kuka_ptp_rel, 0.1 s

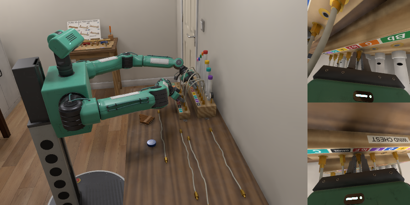R joints 89 -5 -108 71 48 -59 86, 720 167 69, 69 14 -71, -18 98 2, 15. L joints 83 35 -91 52 124 -49 -54, 851 254 108, 43 -59 -69, 82 57 2, 15. Torso joints 526. Base. Camera 223 -1287 921, 18 85 -49, 97 -23 -6

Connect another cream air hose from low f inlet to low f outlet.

R: GRIP(0.1)
L: GRIP(0.4)
